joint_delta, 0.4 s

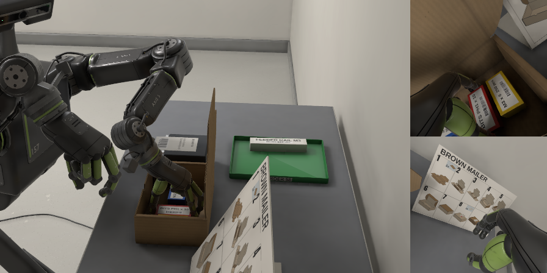R joints 116 67 -68 96 -93 103 -153, 439 -379 1145, 0 0 -100, 100 0 0, 34, tips 15 23 125, 24 71 125, 6 71 125, -10 40 66, -22 39 59. L joints 106 8 -105 105 67 -87 114, 454 -30 871, -1 0 -100, -97 -25 0, 88, tips 15 6 124, 24 -97 127, 6 -98 126, -10 -43 56, -22 -41 51. Torso joints 307. Base. Camera 913 -1204 1723, -28 84 -46, 95 32 1

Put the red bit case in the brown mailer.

R501499500499500501500501t500500500i500500500m500500500r500500500l500500500 L574516563483587460440495t500499500i500492497m500510499r500503510l501502509 T499 B500500500
